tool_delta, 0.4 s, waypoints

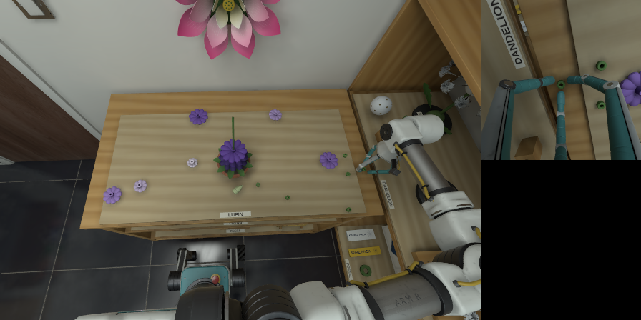R 510 813 328, 0 100 0, -75 0 66, 26, tips 0 -20 200, 17 10 199, -16 10 200. Base. Camera 1587, 2 91 40, 100 -2 0

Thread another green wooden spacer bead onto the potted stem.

R500500505500500500495t500504500i497498500m503498500
